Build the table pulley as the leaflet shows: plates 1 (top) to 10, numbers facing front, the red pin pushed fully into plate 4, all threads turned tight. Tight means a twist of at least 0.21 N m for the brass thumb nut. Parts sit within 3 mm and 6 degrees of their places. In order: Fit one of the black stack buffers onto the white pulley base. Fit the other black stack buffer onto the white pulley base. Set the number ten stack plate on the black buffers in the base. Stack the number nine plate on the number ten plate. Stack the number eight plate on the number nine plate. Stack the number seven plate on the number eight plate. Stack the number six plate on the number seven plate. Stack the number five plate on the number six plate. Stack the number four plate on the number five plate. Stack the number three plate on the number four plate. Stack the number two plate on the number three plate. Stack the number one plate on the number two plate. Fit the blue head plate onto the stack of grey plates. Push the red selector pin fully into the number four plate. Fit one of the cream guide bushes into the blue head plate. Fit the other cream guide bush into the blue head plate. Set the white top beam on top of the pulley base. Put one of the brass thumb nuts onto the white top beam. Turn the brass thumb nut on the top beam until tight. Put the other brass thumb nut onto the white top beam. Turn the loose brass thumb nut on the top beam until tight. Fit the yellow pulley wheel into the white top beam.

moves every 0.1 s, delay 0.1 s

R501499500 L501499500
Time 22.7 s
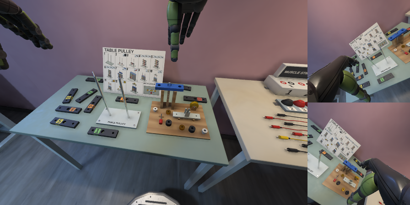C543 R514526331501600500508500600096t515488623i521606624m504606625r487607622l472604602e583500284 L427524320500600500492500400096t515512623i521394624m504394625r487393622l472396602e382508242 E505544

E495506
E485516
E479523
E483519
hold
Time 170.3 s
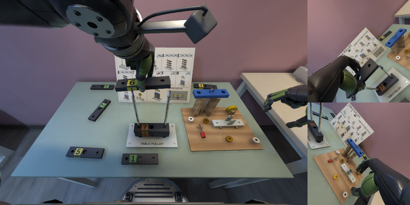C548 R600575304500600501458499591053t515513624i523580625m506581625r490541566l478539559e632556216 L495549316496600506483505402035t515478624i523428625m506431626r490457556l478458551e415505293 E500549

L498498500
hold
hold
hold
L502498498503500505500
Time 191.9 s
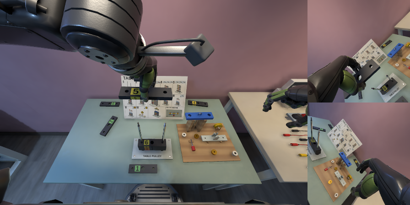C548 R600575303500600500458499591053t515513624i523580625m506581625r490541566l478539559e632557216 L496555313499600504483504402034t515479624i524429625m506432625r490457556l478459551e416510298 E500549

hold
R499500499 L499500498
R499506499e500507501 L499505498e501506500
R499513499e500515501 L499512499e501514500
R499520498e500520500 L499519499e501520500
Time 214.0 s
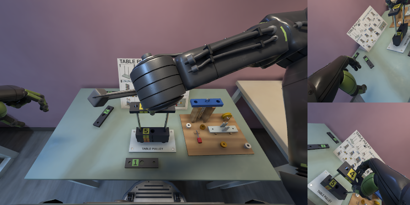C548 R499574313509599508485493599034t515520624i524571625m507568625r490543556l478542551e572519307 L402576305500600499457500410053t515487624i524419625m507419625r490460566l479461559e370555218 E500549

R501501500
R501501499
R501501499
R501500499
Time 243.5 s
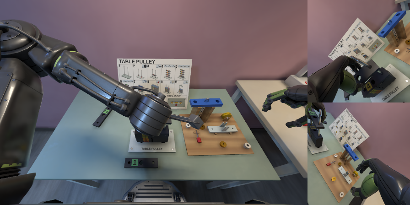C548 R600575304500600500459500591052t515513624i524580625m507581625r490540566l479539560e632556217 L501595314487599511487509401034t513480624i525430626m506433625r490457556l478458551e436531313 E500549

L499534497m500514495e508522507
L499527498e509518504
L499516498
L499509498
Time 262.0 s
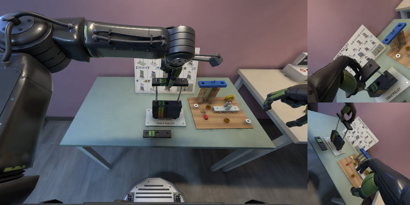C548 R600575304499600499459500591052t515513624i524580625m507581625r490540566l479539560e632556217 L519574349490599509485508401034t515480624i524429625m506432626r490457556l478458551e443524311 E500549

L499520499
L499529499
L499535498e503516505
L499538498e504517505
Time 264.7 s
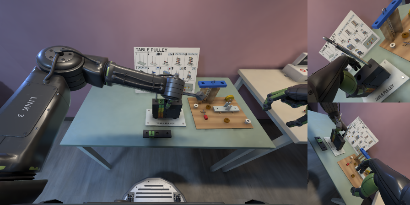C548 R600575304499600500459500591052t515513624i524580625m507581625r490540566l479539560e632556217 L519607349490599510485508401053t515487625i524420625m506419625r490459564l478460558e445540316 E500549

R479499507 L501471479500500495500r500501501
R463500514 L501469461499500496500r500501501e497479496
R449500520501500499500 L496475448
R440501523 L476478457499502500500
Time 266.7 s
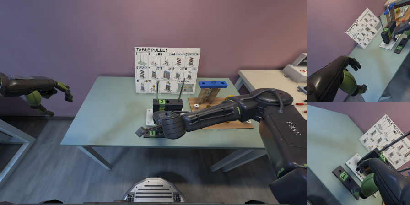C548 R507631321503600503477498597051t515514624i524580625m507580625r490540566l479539560e587570308 L414574311501600501460501408053t515487625i524420625m506419625r490460566l479460559e368556230 E500549

R500516499 L456504477499503501500e507521467
L474502487499502501500
R501501500 L492500496
hold
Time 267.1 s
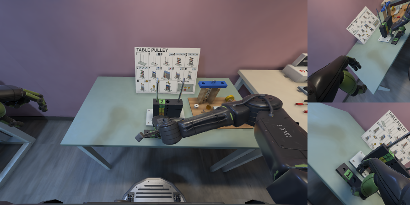C548 R506635321503600503477498597051t515514624i524580625m507580625r490540566l479539560e586573307 L402575305501600500457501410053t515487625i524420625m506419625r490460566l479460559e370561221 E500549

hold
hold
hold
R501499500 L502500500
R502499500 L503500501
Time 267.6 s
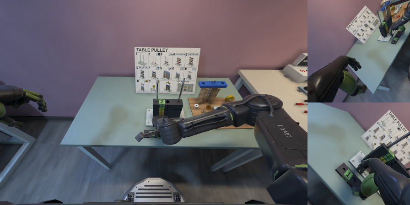C548 R506635321503600503477498597051t515514624i524580625m507580625r490540566l479539560e586573307 L402576305500600500457500410053t515487625i524420625m506419625r490460566l479460559e370561221 E500549

hold
hold
hold
R500504500
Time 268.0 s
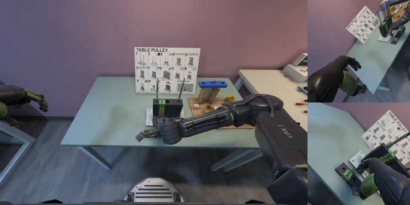C548 R507635321503600503477498597051t515514624i524580625m507580625r490540566l479539560e587573307 L402576305500600500457500410053t515487625i524420625m506419625r490460566l479460559e369561221 E500549

R499508500
R499513500
R499515500
R500512500
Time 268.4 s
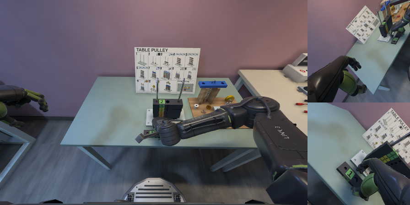C548 R506640321503600503477498597051t515514624i524580625m507580625r490540566l479539560e586576306 L402576305500600500457500410053t515487625i524420625m506419625r490460566l479460559e370561221 E500549

R500508500
hold
hold
hold
Rt501505500i500495500m500495500
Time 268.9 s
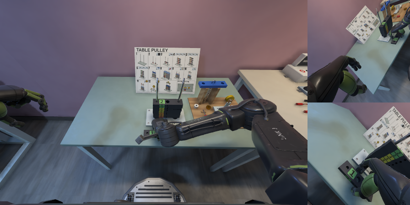C548 R506642322503600502477498597051t514514624i524580625m507580625r490540566l479539560e585577306 L402576305500600500457500410053t515487625i524420625m506419625r490460566l479460559e369561221 E500549

hold
Ri500495500m500495500
Ri499500500m500495500
Rt501505500m500495500
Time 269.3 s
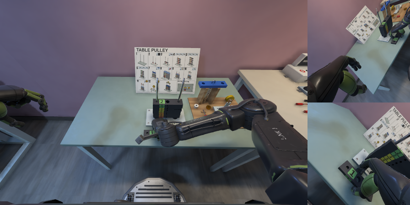C548 R505642321503600502477498597045t515515624i524576625m506574625r490540566l479539560e585577306 L402576305500600500457500410053t515487625i524420625m506419625r490460566l479460559e369561221 E500549

Rt501500500m500495500
Rm500499500
Rt501508499i500496499m500496498l500500499
Rt502519497i500491499m499492497r500500497l501500497
Rt503530493i499486497m499487495
Rt502528493i499487498m499487496r500500497
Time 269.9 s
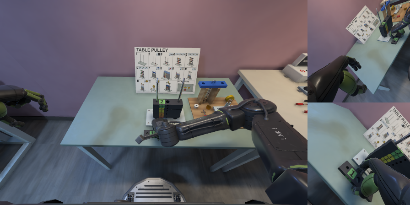C548 R506642321503600502477498597037t515519624i523573625m506569625r490540564l479539558e585577306 L402576305500600500457500410053t515487625i524420625m506419625r490460566l479460559e369561221 E500549

Rt502529492i499486497m500486495r500500497l501500497
Ri499486497m500485495
Rt502529492i499486497r500500497
Rr500500497l500500498
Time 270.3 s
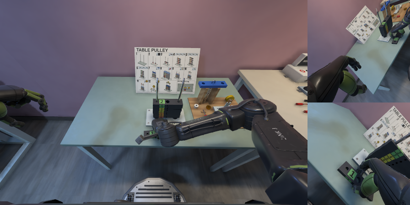C548 R506642321503600502477498597034t515520624i524571625m506568625r490540561l480539555e585577306 L402576305500600500457500410053t515487625i524420625m506419625r490460566l479460559e370561221 E500549

hold
hold
Rr500501498l500501498
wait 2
Rr499501499l500501499
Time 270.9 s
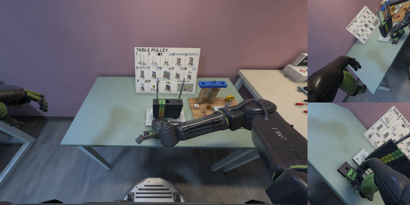C548 R505642321503600502477498597034t515520624i524571625m506568625r490541557l478541551e585577306 L402576305500600500457500410053t515487625i524420625m506419625r490460566l479460559e370561221 E500549

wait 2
R502497500t503529492r500502499l500501500
R502490500e499492503
R503474501e502484504
R505459501e506476504
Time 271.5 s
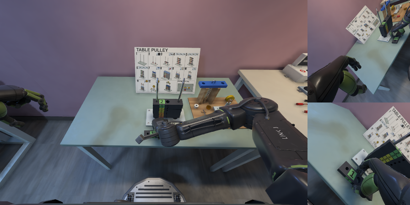C548 R506638321503600502477498597034t515521624i524571625m506569625r490543556l478542551e586574307 L402576305500600500457500410053t515487625i524420625m506419625r490460566l479460559e369561221 E500549

R509444502501501500500e511467504
R513436503e514462502
R515433505501501500500e516461498
R515432508e516460495 Le500500500
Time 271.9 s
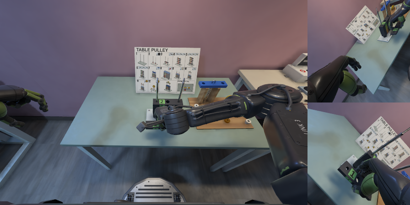C548 R510616323503600503478497598034t515521624i524571625m506569625r490543556l478542551e590563307 L402576305500600500457500410053t515487625i524420625m506419625r490460566l479460559e370561221 E500549

R514432512501501501500e514458493
R514435514501502500500e513462492
R513433517501503500500e508464492
R512436518500502500500e507470492
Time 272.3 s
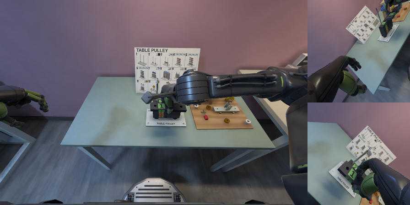C548 R516589328503600505481496598034t515521624i524571625m506569625r490543556l478542551e597546304 L402576305500600500457500410053t515487625i524420625m506419625r490460566l479460559e369561221 E500549

R512440523501502500500e505472492
R514449528501502500500e503478493 L501499499
R515466534501502501500e504490495
R514485536e502498498
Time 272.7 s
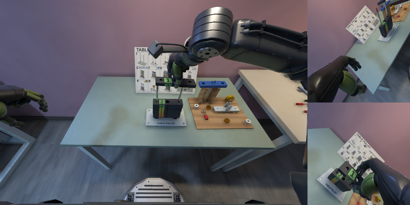C548 R522564342502600505484495599034t515521624i524571625m506569625r490543556l478542551e600534301 L402576305500600500457500410053t515487625i524420625m506419625r490460566l479460559e369561221 E500549

R510499526501501500500
R506503513
hold
R501499499
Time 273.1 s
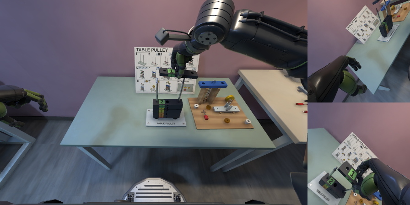C548 R524565349502600506485495599034t515521624i524571625m506569625r490543556l478542551e600536300 L402576305500600500457500410053t515487625i524420625m506419625r490460566l479460559e369561221 E500549

hold
R501498499
R500498499
R495498498501501497500
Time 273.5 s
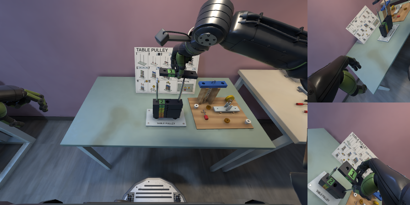C548 R524565349502600506485494599034t515521624i524571625m506569625r490543556l478542551e600536301 L402576305500600500457500410053t515487625i524420625m506419625r490460566l479460559e369561221 E500549

R488500497502501495500
R483502496502501493500
R484505496502501493500
R490510497
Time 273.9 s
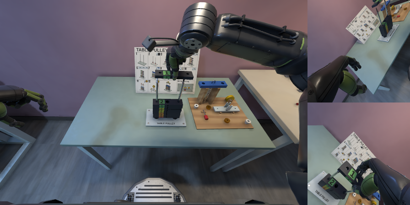C548 R518567348512599509486493599034t515521624i524571625m506569625r490543556l478542551e592533305 L402576305500600500457500410053t515487625i524420625m506419625r490460566l479460559e370561221 E500549

R498514498501500499500
R502514499
R502509499
R501504498
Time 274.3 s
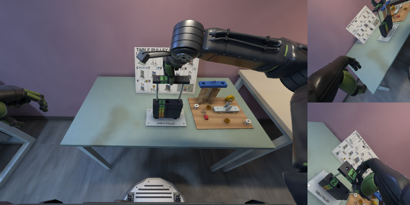C548 R518573348513599510486492599034t515521624i524571625m506569625r490543556l478542551e591536306 L402576305500600500457500410053t515487625i524420625m506419625r490460566l479460559e369561221 E500549

hold
hold
hold
hold
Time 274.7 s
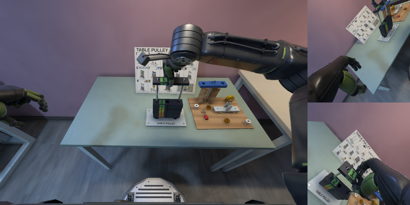C548 R518574348513599510486492599034t515521624i524571625m506569625r490543556l478542551e592537306 L402576305500600500457500410053t515487625i524420625m506419625r490460566l479460559e370561221 E500549

hold
hold
hold
hold
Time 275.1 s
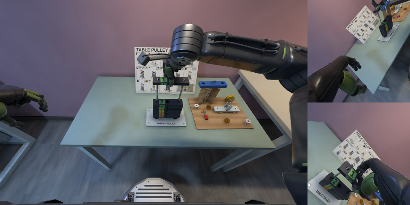C548 R518574348513599510486492599034t515521624i524571625m506569625r490543556l478542551e592537306 L402576305500600500457500410053t515487625i524420625m506419625r490460566l479460559e369561221 E500549

hold
R501498499500499500500
R501499499
R502500499
R502501499
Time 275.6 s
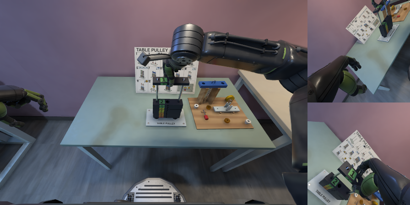C548 R518574348512599510485492599034t515521624i524571625m506569625r490543556l478542551e592537306 L402576305500600500457500410053t515487625i524420625m506419625r490460566l479460559e369561221 E500549

R501501499
R500500499
hold
R501498499
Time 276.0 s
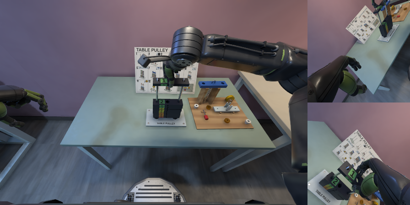C548 R518576348512599510485492599034t515521624i524571625m506569625r490543556l478542551e592538306 L402576305500600500457500410053t515487625i524420625m506419625r490460566l479460559e369561221 E500549

hold
R501499499
R501504498t504529492i497486497m499484494
R501512498
R501524499
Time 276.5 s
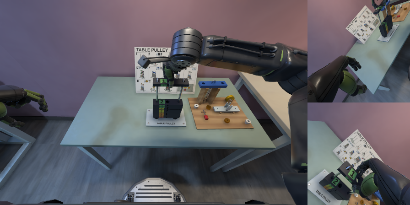C548 R518578348513599510485492599034t515521624i523572625m506569625r490543556l478542551e592539306 L402576305500600500457500410053t515487625i524420625m506419625r490460566l479460559e369561221 E500549

R501535499e501517502
R501542499e500519502
R501542499e499520502
R501535499
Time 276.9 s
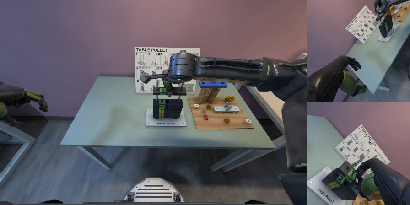C548 R518594348513599509485492599034t516521624i522571625m506568626r490543556l478542551e593548307 L402576305500600500457500410053t515487625i524420625m506419625r490460566l479460559e369561221 E500549

R501526499t502529491i499486496
R501516499
R501507499
hold
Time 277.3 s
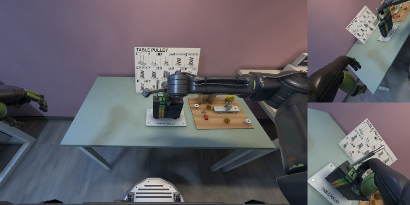C548 R518605348512599510485492599034t516521624i522571625m506568626r490543556l478542551e593553307 L402576305500600500457500410053t515487625i524420625m506419625r490460566l479460559e369561221 E500549

Rt501529491m500485493
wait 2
R501500499t500515497i500493498m500492497
Rt501500500i500501500m499500500
Rt500498500i500502500m499502500
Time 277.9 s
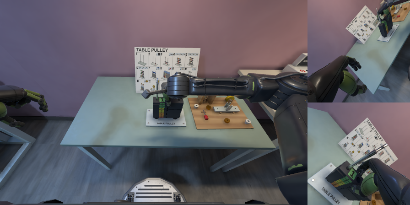C548 R518605348512599510485492599035t515520624i522571625m506569625r490543556l478542551e593553307 L402576305500600500457500410053t515487625i524420625m506419625r490460566l479460559e369561221 E500549

Rt501496500i499504500m499504500
Rt500492500i500509500m500512500r500499502l500499501
Rt500492500i501509500r500497503l500500503
Rt499496500i501504500m501507500r500498506l500499503
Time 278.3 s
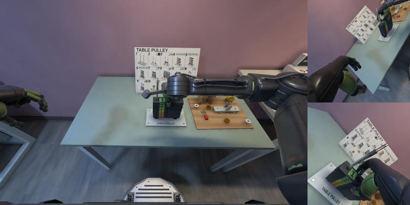C548 R518605348512599510485492599048t516514624i522578625m506577626r490542557l478541552e593553307 L402576305500600500457500410053t515487625i524420625m506419625r490460566l479460559e369561221 E500549

Rt499500500i501500500r500499504l501497504
Rr500500503l501498505
Rm500499500r500500502l500500503
Rt500501500r500500502l500501503
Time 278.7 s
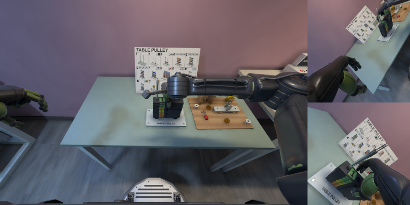C548 R518605348512599510485492599053t515513624i523580625m506581626r490540562l479539557e593553307 L402576305500600500457500410053t515487625i524420625m506419625r490460566l479460559e369561221 E500549

Rr500500502l500500502
Rr500500502
R500491495499500502500r500500502
R498477487499500504500r500500502
R498470473500500505500e507484496
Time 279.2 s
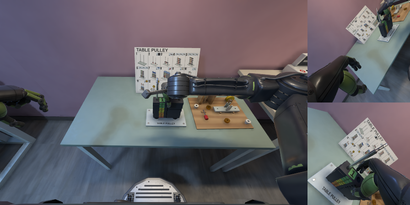C548 R518604347511599509485493599052t515513624i523580625m506580626r490540565l478539559e593553307 L402576305500600500457500410053t515487625i524420625m506419625r490460566l479460559e369561221 E500549

R498473454
R511479453499501500500t500498500i500502500m500502500
R532486469499503499500
R550492489499504499500
